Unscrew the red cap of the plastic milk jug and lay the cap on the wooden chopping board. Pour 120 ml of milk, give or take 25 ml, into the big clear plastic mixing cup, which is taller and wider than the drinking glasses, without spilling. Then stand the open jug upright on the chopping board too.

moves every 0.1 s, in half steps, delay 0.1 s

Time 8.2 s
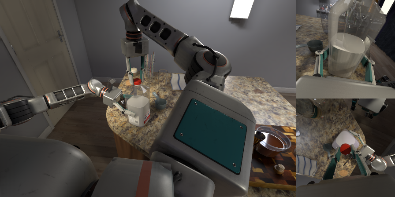C536 R489582400500600500412500452039e541544339 L488625400591526468467501406103e370598361

R498498499500360500500
R498498499498350499500
R498498499498348499500
R498498499500348500500
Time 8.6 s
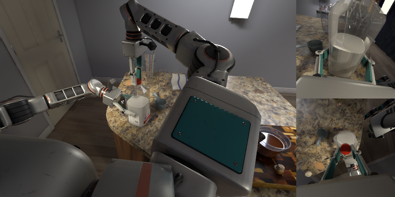C536 R489582400500600500467500406039e541540338 L488625400591526468466501406103e370598361

R498498499500348500500
R500498500500348500500
R500498500500348500500e495480496
R499498502500348500500
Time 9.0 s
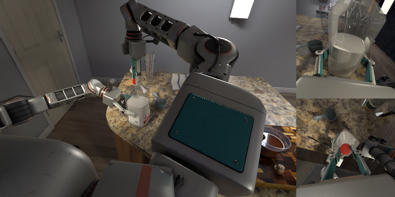C536 R489582400500600500547500412039e541536336 L488625400591526468466501406103e370598361

R499498502500346500500
R499498502500346500500
R499498502501346498500
R500498500502348501500
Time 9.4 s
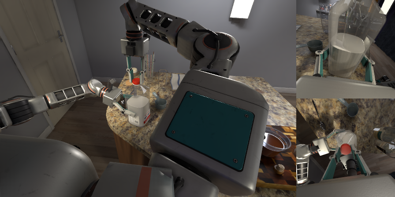C536 R489582400500600499597500475039e541533336 L488625400591526468466501406103e370598361

R500498500502348501500
R500498500502348501500
R497498500502348501500
R497498500500348500500
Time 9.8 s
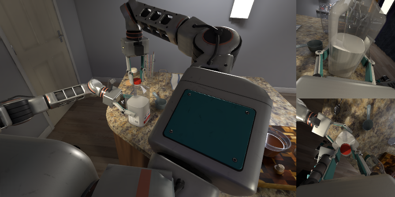C536 R489582400500600500590500545039e540530334 L488625400591526468466501406103e370598361

R497498500500346500500
R497498500500346500500
R497498500500346503500
R497498500499348502500e500496497
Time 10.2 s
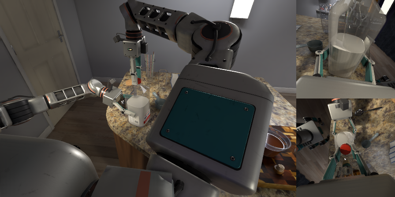C536 R489582400501600500528500596039e539527333 L488625400591526468466501406103e370598361

R498498499499348502500
R498498499500352500500
R498498499500374500500
R498496499499402502500
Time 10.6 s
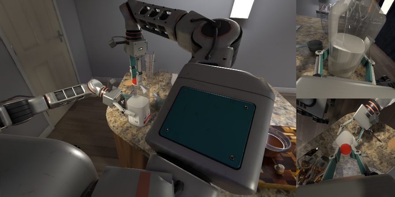C536 R489582400501600500441500581039e539526333 L488625400591526467466501406103e370598361

R498486499499440502500
R497472500
R498454499
R498444499
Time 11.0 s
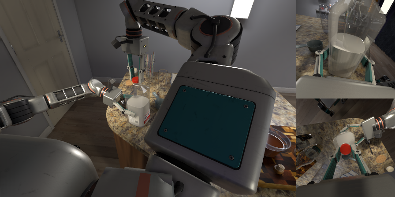C536 R489579400500600500418500557039e539524332 L488625400591526467466501406103e370598361

R500454500
hold
hold
hold
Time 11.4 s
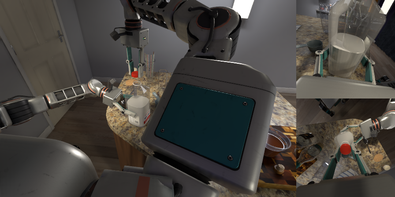C536 R489573400500600500417500556039e536521331 L488625400591526468466501406103e370598361

hold
hold
R523492482500506500500 L501500498498500499540
R547482462500514500500
R579470439500522500500
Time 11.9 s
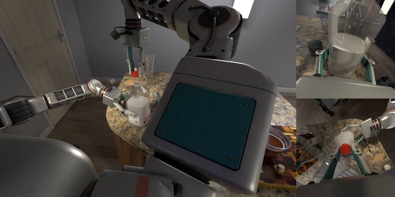C536 R490572399500600500418500557039e537520331 L488625400591526468466501406103e370598361

R601464422500528500500
R612460413500532500500
R616460408498536499500 L494500501
R618460405497536500500 L480494508
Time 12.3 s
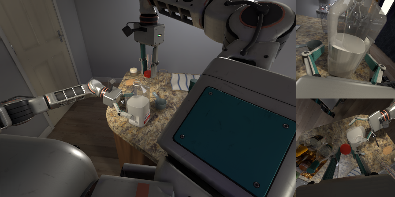C536 R505567387500600501427499569039e551518321 L488625400591526468466500406143e370598361

R620460406497536500500 L458488514
R620460406497536500500 L430478526
R618460405498536499500 L408472532
R618468405498536499500 L391466535
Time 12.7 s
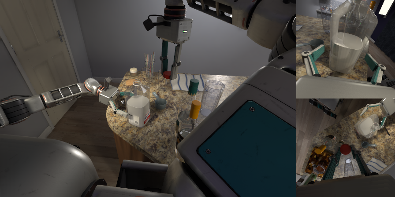C536 R521561375499600501440499580039e565517305 L483623402591526468466500406143e366598362

R618480405497536498500 L383462532500498500500
R618504408496536499500 L379458521500496500500
R617526409496536499500 L375452509499492502500
R612552413498534499500 L370448495499488502500e354486476
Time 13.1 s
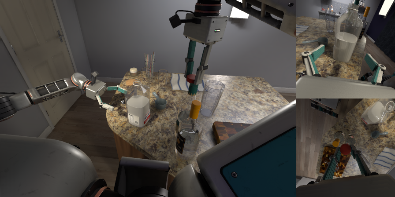C536 R540557360499600501457499590039e576519288 L466618407591526469468501405143e352595362

R605570416498532499500 L368442484498484499500e344484464
R599588421498530499500e558600416 L368440478498482499500
R593598426498528499500e552614424 L370442475498484499500
R585612433497526498500e545624431 L389450479500486500500
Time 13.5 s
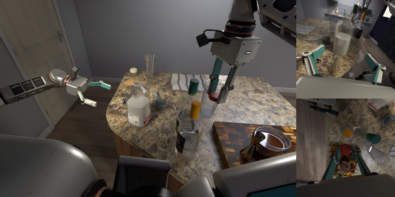C536 R559568345499600501475499597039e587531273 L443608405594526478477500403143e328593358

R578620440497524498500e535624434 L414462482500490500500
R573628444498522499500 L448474490
R570630447498520499500 L472488495
R567632448498520499500
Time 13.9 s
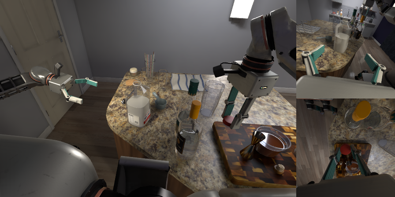C536 R571587336500600501488499599039e593551262 L430602403595526484483500401143e312590351

R567632448498520499500e501604424
R566632446498520499500e493590421
R565630448498520499500e488572417
R558628453500518500500e485562422
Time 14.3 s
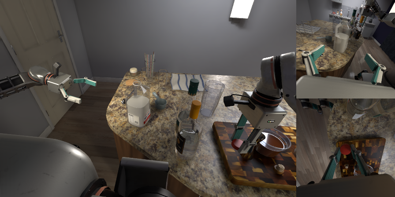C536 R580605329499600500497500600039e594568251 L429602402595526484483500401143e311589350

R548620461501514498500e484548434
R532606473501510498500e487532453
R516590485e490522466
R507568493
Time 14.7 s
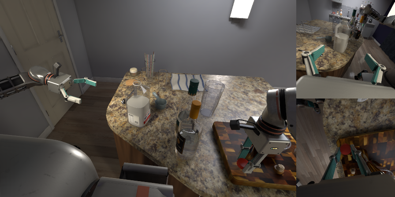C536 R589626322500600500506500600039e591577240 L429602402595526483483500401143e311590350

R501546498
R500526500
R500512500500500500523
hold
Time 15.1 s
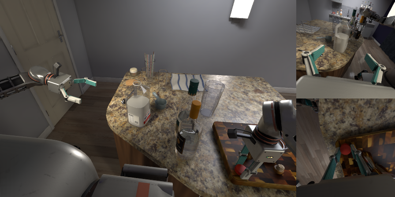C536 R589633322500600500507500600039e591578238 L429602402595526483483500401143e311590350

hold
hold
hold
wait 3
R500474500
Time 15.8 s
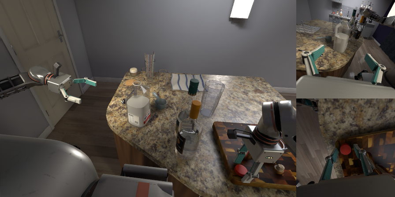C536 R589634322500600500507500600062e591578238 L429602402595526483483500401143e311590350

R497446500500502500500
R489412502503506502500
R478392506505512504505
R460388511511522505500
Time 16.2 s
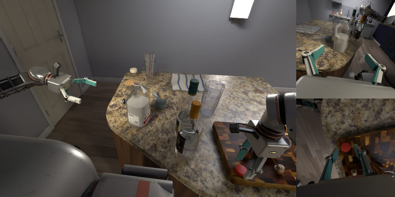C536 R588625322499600501509499600062e591577238 L429602402595526483483500401143e311590350

R445392515514532508509e504492515
R431400517517540510500e503498517
R426404518519546511504e503498520
R422406520519548511500e505494521
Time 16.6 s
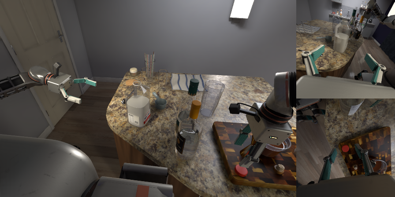C536 R580608324497600509525492596074e592575240 L429602402595526483483500402143e311590350

R422408520521548512504e505492524
R422406520519548514500
R422408520519548514504
R422406520519546514500
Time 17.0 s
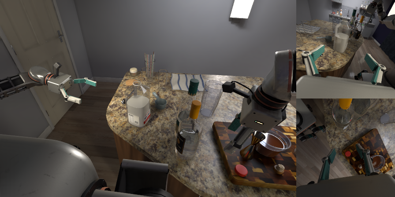C536 R568594327495598521550484585082e592574244 L429602402595526483483500402143e311590350

R422406520521546512504
R422408520521548512500
R420408521522548514504
R417412526522548514500
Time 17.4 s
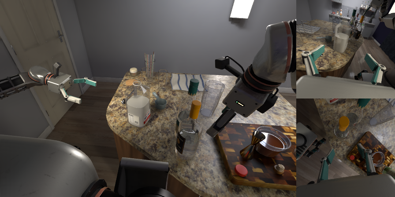C536 R555579330496594533571479567090e594567249 L429602402595526483483500401143e311590350

R412420533522548514508
R404436544522548514500
R395456557522546514507
R388480570521546515500
